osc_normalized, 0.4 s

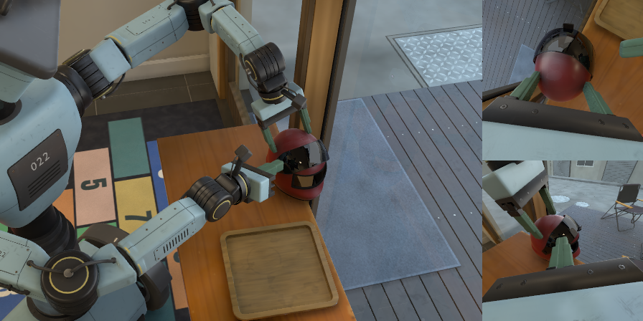R 474 322 879, 22 94 -26, 96 -16 25, 0. L 451 428 868, 35 6 -94, -50 -83 -24, 85. Camera 838 -452 1794, -35 59 -73, 85 52 2

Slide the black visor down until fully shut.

[0.051, 0.178, -0.070, 0.092, -0.028, -0.121, 1.00, 0.000, 0.000, 0.000, 0.000, 0.000, 0.000, -0.48]
